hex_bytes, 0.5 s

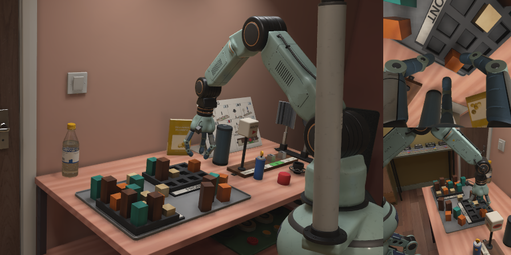R 86 537 1521, -2 100 0, -73 -1 68, 48, tips 0 -32 146, 28 15 146, -28 16 146. Base. Camera 646, 3 28 96, 99 -11 0

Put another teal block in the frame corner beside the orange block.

9DC3CA7C780A7F451AA4C8007F07FD8008008007FE80C806800800800
